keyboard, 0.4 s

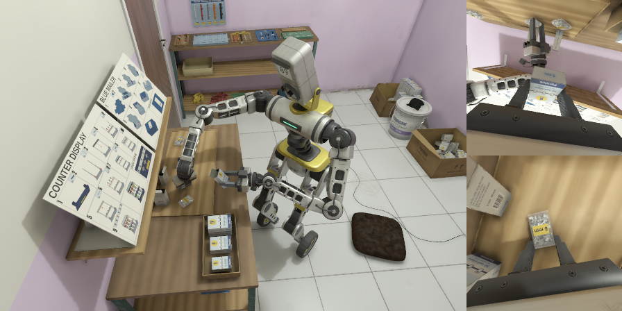R -298 1077 909, -18 94 29, 84 0 54, 40. L -84 921 813, -98 8 16, -16 1 -99, 51. Base. Camera 1104, -3 69 72, 100 4 0

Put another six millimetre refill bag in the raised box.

R> d13 r66 w4 i4 q22 l3 x3 L> x2
